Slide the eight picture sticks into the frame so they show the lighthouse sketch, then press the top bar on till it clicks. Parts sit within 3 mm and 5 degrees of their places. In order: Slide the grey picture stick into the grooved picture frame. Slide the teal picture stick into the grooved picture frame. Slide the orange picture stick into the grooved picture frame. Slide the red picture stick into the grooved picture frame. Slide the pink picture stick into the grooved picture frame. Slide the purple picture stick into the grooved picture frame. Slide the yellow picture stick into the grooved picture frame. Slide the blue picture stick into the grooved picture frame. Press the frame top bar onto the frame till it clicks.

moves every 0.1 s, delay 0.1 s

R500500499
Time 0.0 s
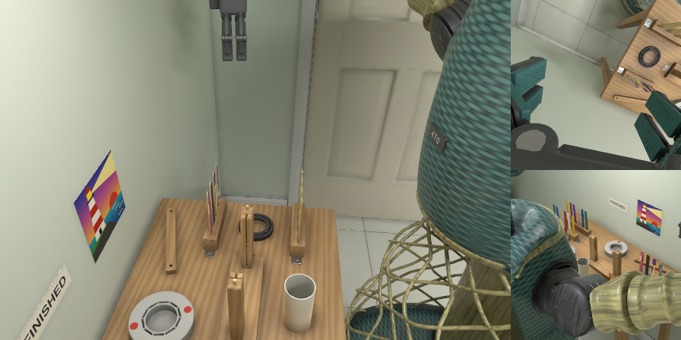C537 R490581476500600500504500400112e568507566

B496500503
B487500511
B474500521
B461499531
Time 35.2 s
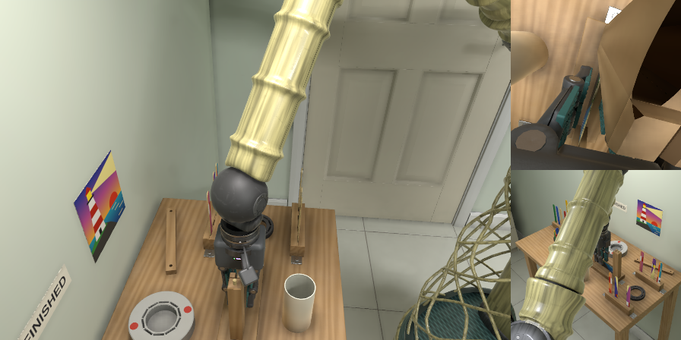C537 R495654369501600500401501512022e545502425

R501450501e513470519
R500446501e515469519
R500447502e516471516
R498452511503500499500e516474514
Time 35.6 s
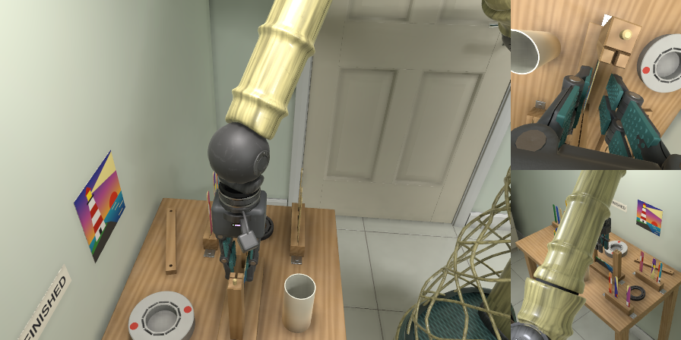C537 R495634369500600499401500512022e551489432

R495460522507500499514e515479510
R491477537512500498500e510488502
R489494548516500498500e505496495
R488501553518500498500e502500491
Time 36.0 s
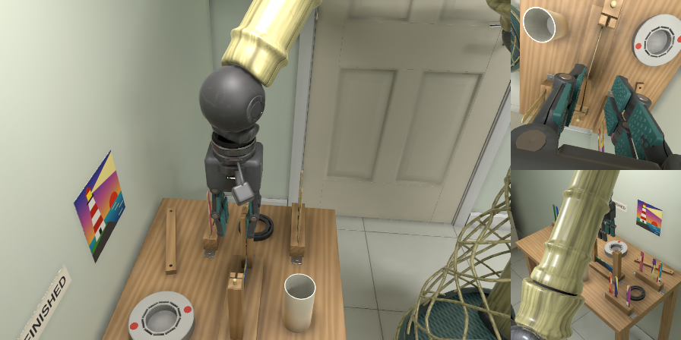C537 R493617379502600509401501512036e557480436

R488502555518500498500e501502489
R488501554518500499500e500504488
R488501555519500499500e499506486
R488501554518500498500e498508485
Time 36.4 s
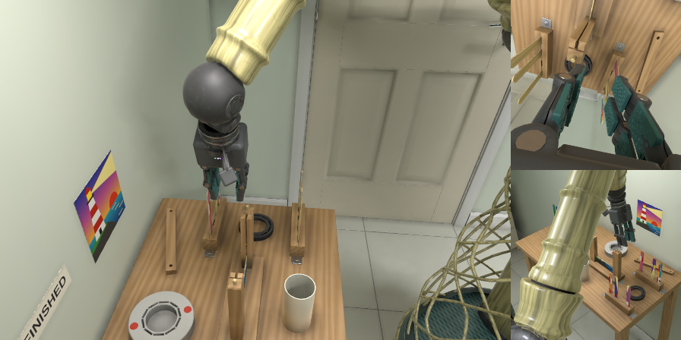C537 R488617402505594534401501512036e558480433

R488502554518500498500e496510486
R488503554519500498500e494513485
R488507552518499499500e492516484
R490521542514499499500e488524484
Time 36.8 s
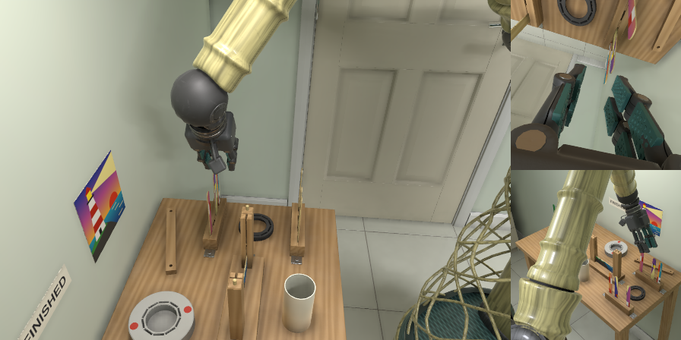C537 R483617426508582557401501512036e556484428

R494534530511500499500e484531484
R497536517e485529486
R499528505e490519491
R501515501e494511495
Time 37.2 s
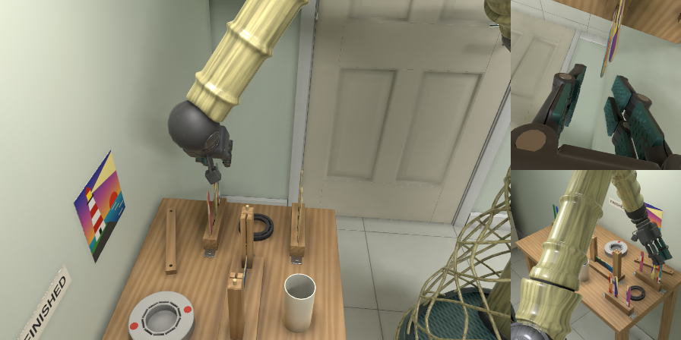C537 R480629440509572569401501512036e550495423

Re498504498
hold
hold
R499498499501499500479
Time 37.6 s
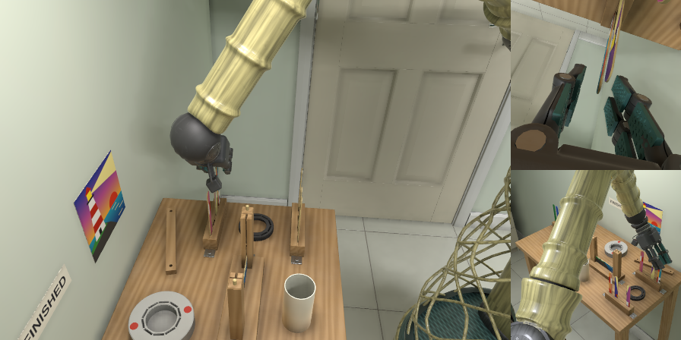C537 R480633440509572569401501512036e549498422

R499495499501499500464
hold
hold
hold
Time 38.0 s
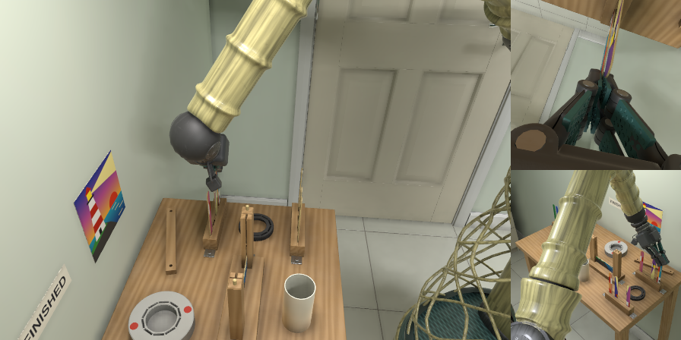C537 R480632440508571570401501511001e549497421

R500498500
R501489500
R501478500e507486505
R501467500e511480508
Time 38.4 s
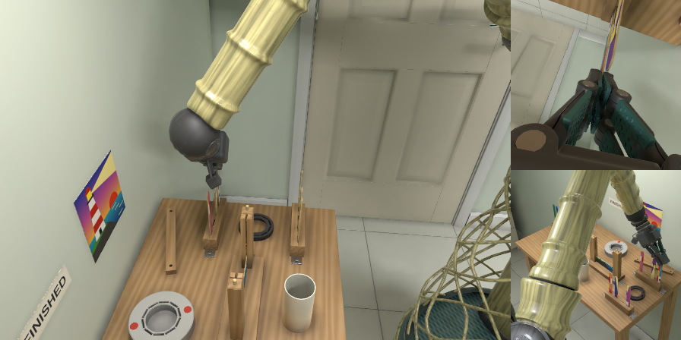C537 R480629440508571570401501511000e550496421

R500461500e514477508
R500454500e517474509
R500449500e519472510
R501446501e520472510
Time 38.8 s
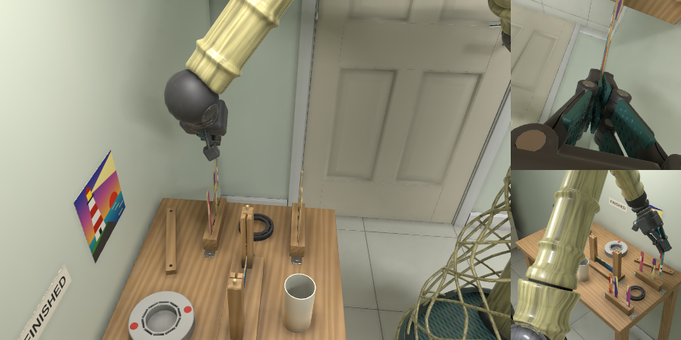C537 R480611440508571570401501511000e556486425

R501448501500501500500e520473512
R503460499494501501500e518474521
R505473498488500501500e516474532
R507487499485500501500e511478540
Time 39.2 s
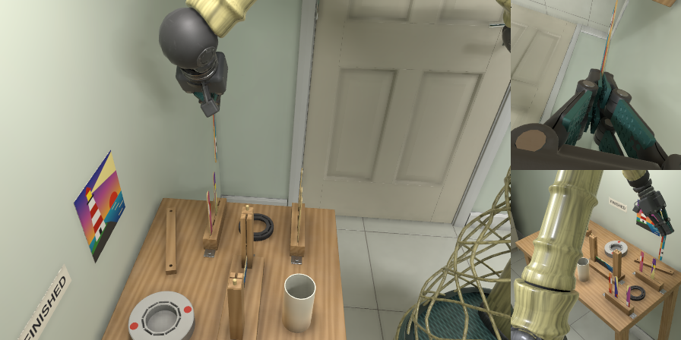C537 R481591439507576565401500511000e565473431

R509498499482500502500
R508506499481500502500
R508507497481500501500
R508507496482500501500
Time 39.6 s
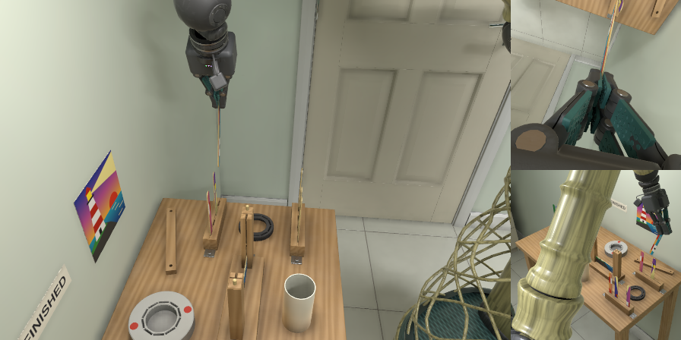C537 R484591439505590543401500511000e569465449

R508509496482500502500e503498551
R509511495481500502500
R509512495481500502500
R508513493481500502500
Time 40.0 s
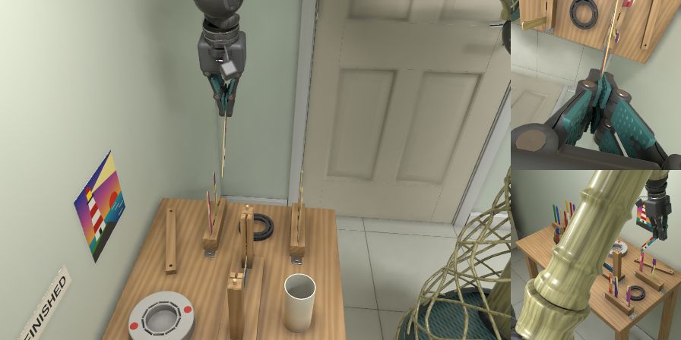C537 R488595437502599517401500511000e571464470

R508514491481500501500
R508515491481500501500e495518552
R507517491481500502500e494522553
R507519489481500502500e493526551
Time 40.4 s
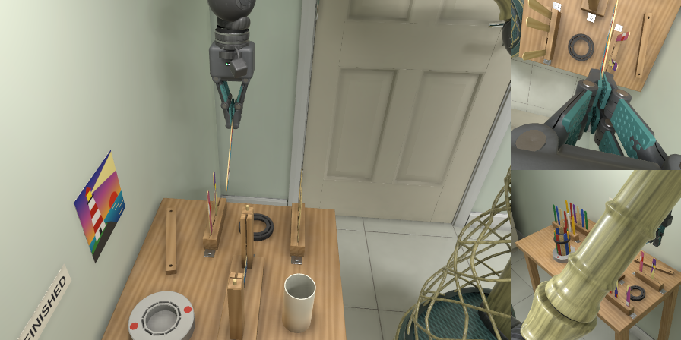C537 R491601433499599489401501511000e570469491

R508519487482500502500e492530548
R507519485482500502500
R507520484481500502500
R507522482480500502500
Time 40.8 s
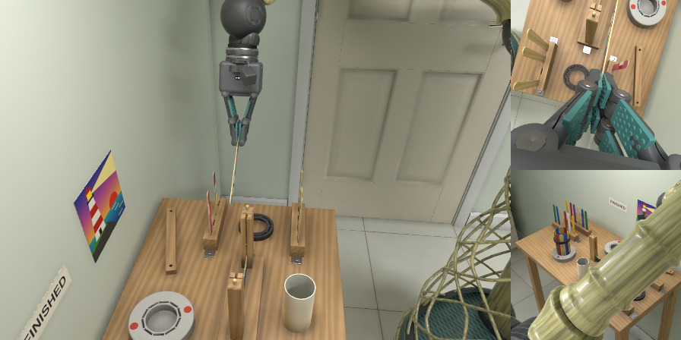C537 R494609426496593463401500511000e567481511

R507523481481500501500
R507522479481500501500
R507523478482500502500
R505524483486500502500
